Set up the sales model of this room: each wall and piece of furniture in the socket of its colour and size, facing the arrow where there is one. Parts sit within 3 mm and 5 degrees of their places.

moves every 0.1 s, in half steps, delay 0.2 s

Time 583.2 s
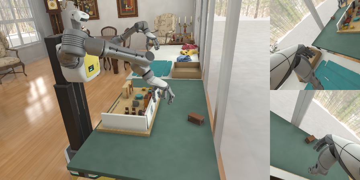C524 R535623471502600500590499457070t512508634i526594635m507594635r489543571e443536449 L535595689500600500429500570104t509510633i525388635m507387635r489387631e445583733

R616538475498532501500i500504500
R610540475499530498500
R600540478499528498500
R570538484499520498500t500501500
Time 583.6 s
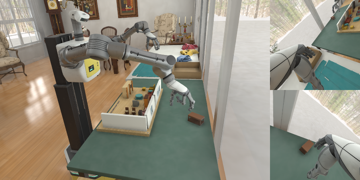C524 R564632466499600501576501435088t510498634i526603636m507603635r489543571e465549464 L535595689500600500429500570104t509510633i525388635m507387635r489387631e445583733

R541530491497512497500
R517518493497506497500
hold
hold
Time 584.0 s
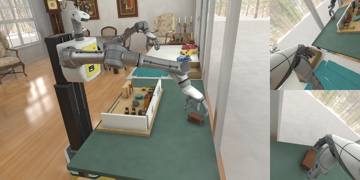C524 R575638463499600500569501428088t510499634i526603636m507603635r489543571e474560474 L535595689500600500429500570104t509510633i525388635m507387635r489387631e445583733

hold
hold
hold
hold
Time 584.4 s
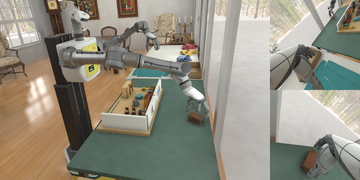C524 R575639463500600500569500428087t510499634i526603636m507603635r489543571e474560474 L535595689500600500429500570104t509510633i525388635m507387635r489387631e445583733

hold
hold
hold
hold
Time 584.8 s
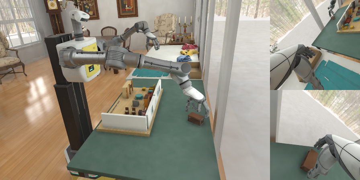C524 R575639463500600500569500428087t510499634i526603636m507603635r489543571e474560474 L535595689500600500429500570104t509510633i525388635m507387635r489387631e445583733

hold
hold
hold
hold
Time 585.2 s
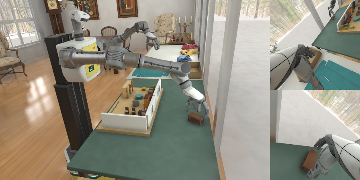C524 R575639463500600500569500428087t510499634i526603636m507603635r489543571e474560474 L535595689500600500429500570104t509510633i525388635m507387635r489387631e445583733

R497508499
R497516499
R495520497
R495516497
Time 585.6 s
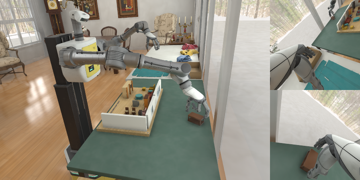C524 R575641463500600500569500428087t510499634i526603636m507603635r489543571e474561474 L535595689500600500429500570104t509510633i525388635m507387635r489387631e445583733

R496510499
hold
hold
hold
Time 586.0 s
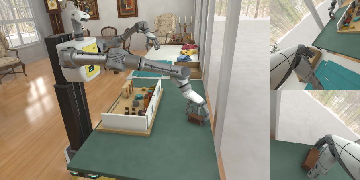C524 R575643463500600500569500428087t510499634i526603636m507603635r489543571e475562474 L535595689500600500429500570104t509510633i525388635m507387635r489387631e445583733

hold
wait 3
Rt500502500i500498500m500497500
Rt501505500i500496500m500495500
Ri500496500m500495500
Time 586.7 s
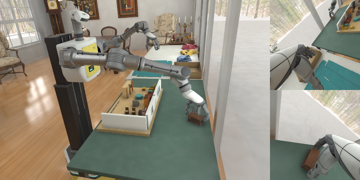C524 R575643463500600500569500428087t510500634i526602636m507602635r489543571e475562474 L535595689500600500429500570104t509510633i525388635m507387635r489387631e445583733

Rt501504500i500496500m500495500
Rt501504500i500495500m500495500
Rt501505500m500495500
Rt500499500i500495500m500500501
